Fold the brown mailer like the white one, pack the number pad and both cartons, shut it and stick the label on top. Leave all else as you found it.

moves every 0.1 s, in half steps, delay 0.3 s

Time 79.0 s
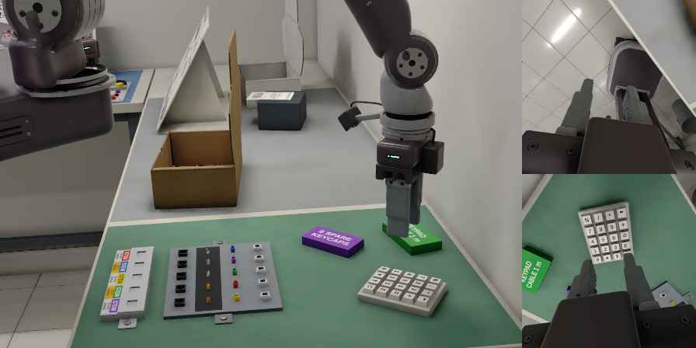C521 R545604462500600500450500414036e503492468 L404590598500600500567500426039e393466582

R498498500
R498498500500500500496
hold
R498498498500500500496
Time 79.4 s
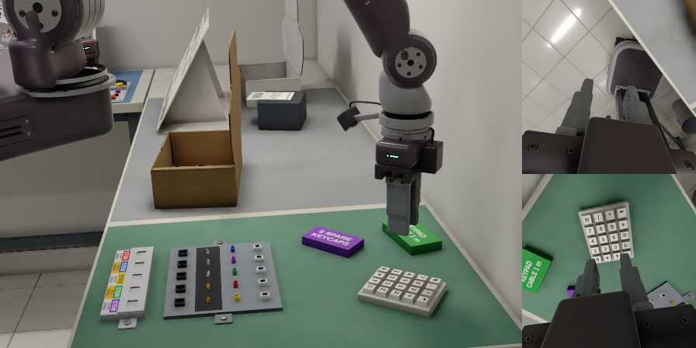C521 R545604462500600500450500414028e503492468 L404590598500600500567500426039e393466582

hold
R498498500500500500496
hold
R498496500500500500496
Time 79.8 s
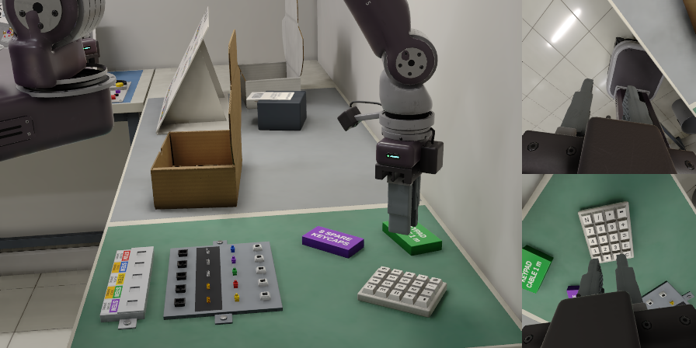C521 R545604462500600500450500414020e503492468 L404590598500600500567500426039e393466582

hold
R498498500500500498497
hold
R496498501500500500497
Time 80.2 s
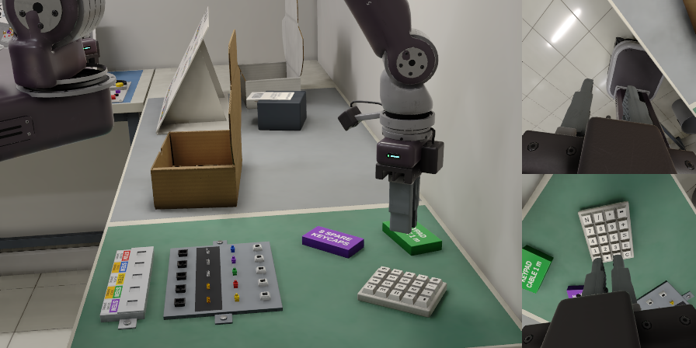C521 R545604462500600500450499414012e503492468 L404590598500600500567500426039e393466582

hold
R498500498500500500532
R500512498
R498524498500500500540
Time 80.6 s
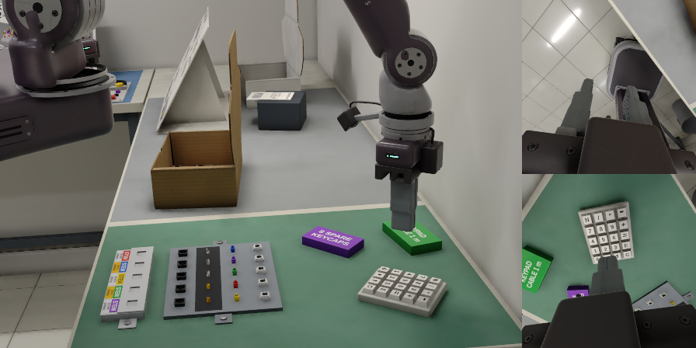C521 R545604462500600500450500414000e503492468 L404590598500600500567500426039e393466582

R498532498502500500531
R498538498502500500537
R498562498
R498578498
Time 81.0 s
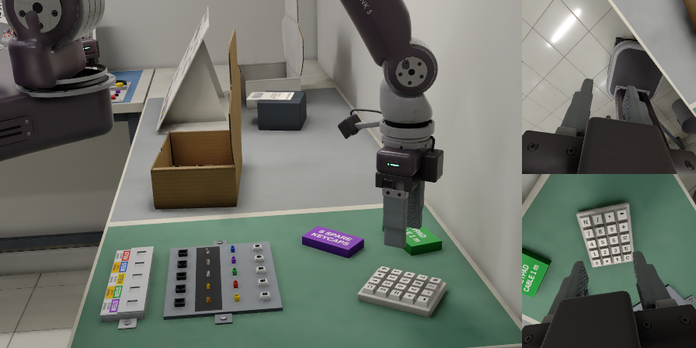C521 R545608462500600500450500414063e504494468 L404590598500600500567500426039e393466582

R498570498
R498550500
R496538501
R496532501
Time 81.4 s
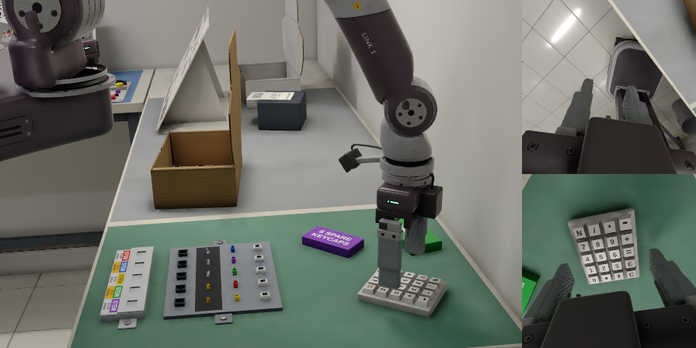C521 R545621462499600501450500414094e507505467 L404590598500600500567500426039e393466582

R498524500
R498518500
hold
R498510500500500498500
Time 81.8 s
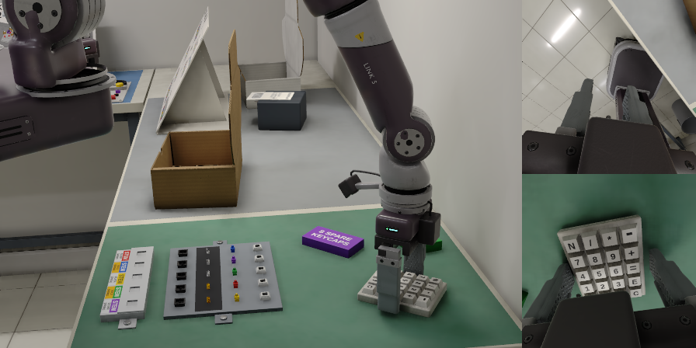C521 R545630462499600500450500414094e509513467 L404590598500600500567500426039e393466582

L502498498
hold
R498508500
R498502500
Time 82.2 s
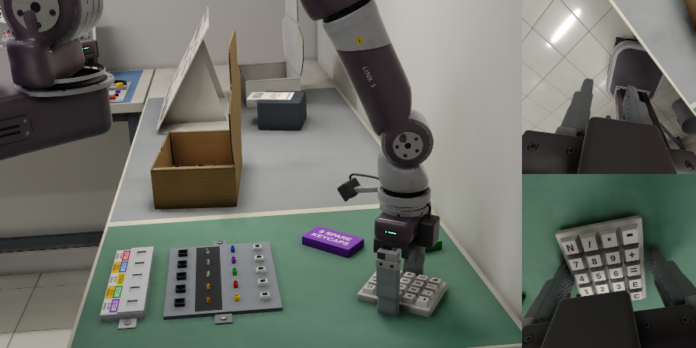C521 R545630462500600500450500414094e509514467 L404590598501600500567500426039e393466582

R498496500500500500495
hold
R498496500500500500495
hold
R498496500500500498495
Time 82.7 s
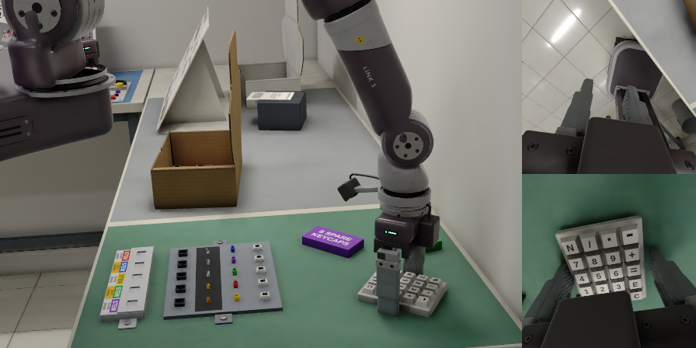C521 R545630462500600500450500414088e509514467 L404590598500600500567500426039e393466582

hold
hold
hold
R498492500
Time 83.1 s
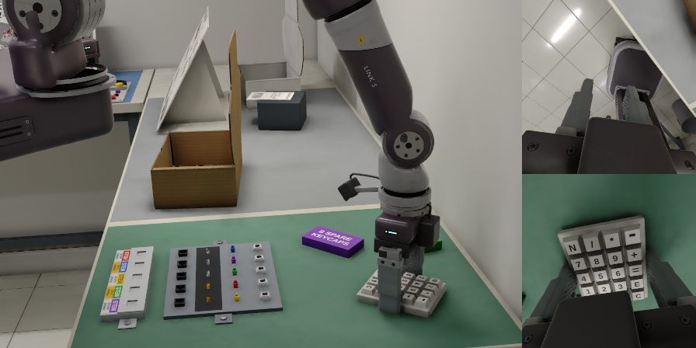C521 R545630462500600500450500414084e509514467 L404590598500600500567500426039e393466582

R498482498
R498466498
R498444500
R494420503
R481402511
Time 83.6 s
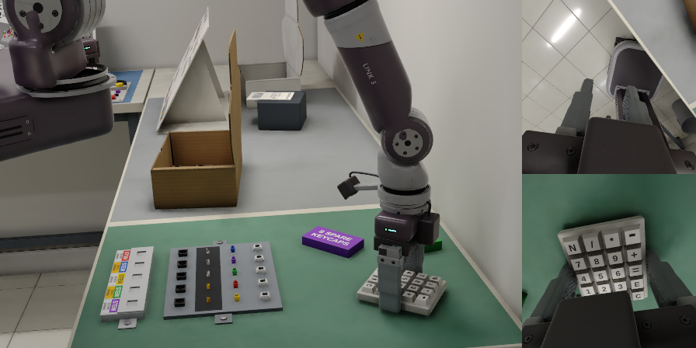C521 R545629462500600500450500414083e509512467 L404590598500600500567500426039e393466582

R474404514500500502500
R479438511
hold
hold
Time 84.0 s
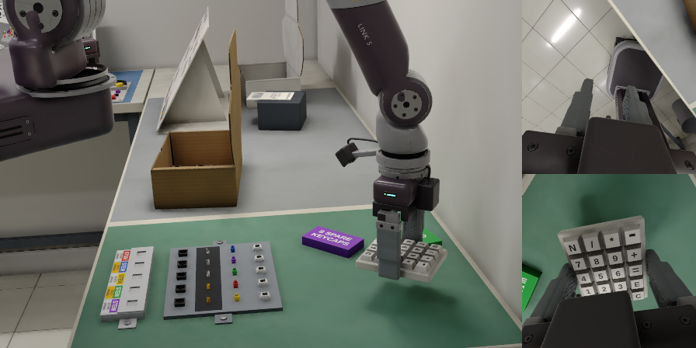C521 R544614462501600500450500414083e505499468 L404590598500600500567500426039e393466582

hold
hold
R457492523500496500500
R418490545500490500500
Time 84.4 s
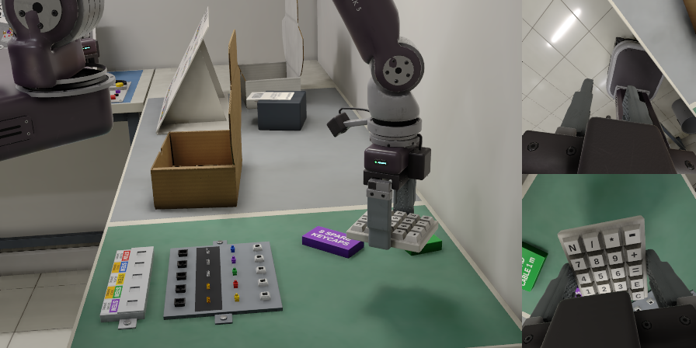C521 R541607464500600500450500414083e502493469 L404590598500600500567500426039e393466582

R397490558500488500500
R397492558500488500500
R397492558500488502500
R397492556502486502500
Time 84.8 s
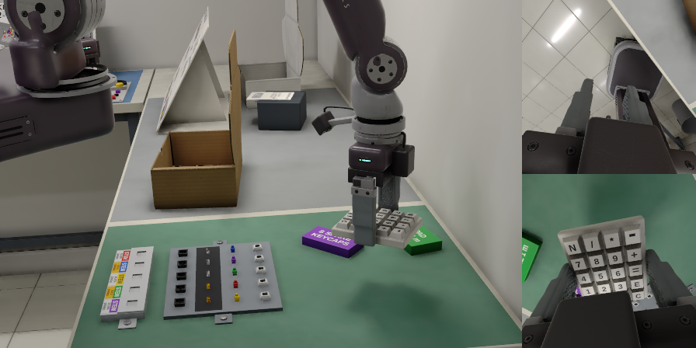C521 R534606468500600500453500412083e500488471 L404590598500600500567500426039e393466582

R397492556502486502500
R397492556500488502500
R395492558500488502500e453486553 Le500500502
R395494558500488500500e454488557
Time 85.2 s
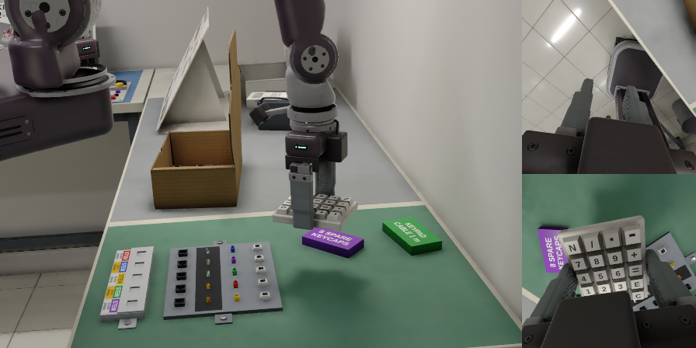C521 R513605480500600500461500408083e493481479 L404590598500600500567500426039e393466582

R397494558500488500500e470490567 Le502500502
R401492557500488502500e465490576
R407492566502486502500e449494580
R412494574502486502500e434496587
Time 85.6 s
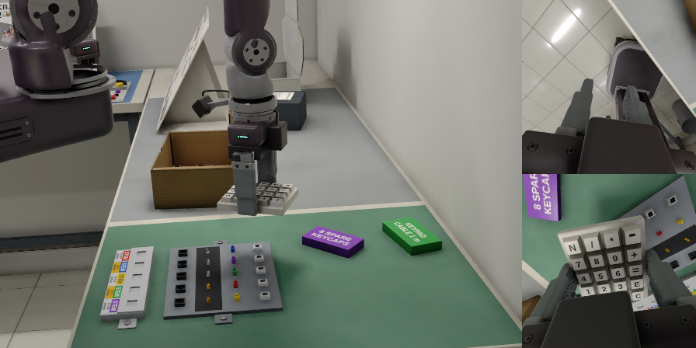C521 R492604492501600500469500405083e485478490 L404590598500600500567500426039e393466582

R424494586502484502500e428498587
R435496597502482502500
R453496604502482502500
R466498608502482502500e437504550
